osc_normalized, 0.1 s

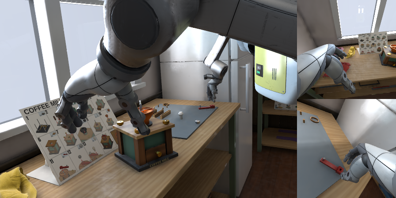R 119 -768 66, 0 1 -100, 7 -100 -1, 37, tips 14 24 134, 26 77 135, 7 77 135, -11 44 71. L 582 417 343, -9 -50 -86, -94 33 -10, 104, tips 9 10 133, 25 -112 135, 6 -113 135, -11 -113 131. Base. Camera 514 845 473, 0 -97 -23, -100 2 -8

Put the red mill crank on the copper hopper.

[0.000, 0.000, 0.000, 0.001, 0.000, 0.006, 0.28, 0.000, 0.000, 0.000, 0.000, 0.000, 0.000, 0.000, 0.000, 0.000, 0.000, 0.000, 0.000, 0.000, 0.000, 0.000, 0.000, 0.000, 0.000, -1.00, 0.000, 0.000, 0.000, 0.000, 0.000, 0.000, 0.000, 0.000, 0.000, 0.000, 0.000, 0.000, 0.000, 0.000, 0.000]
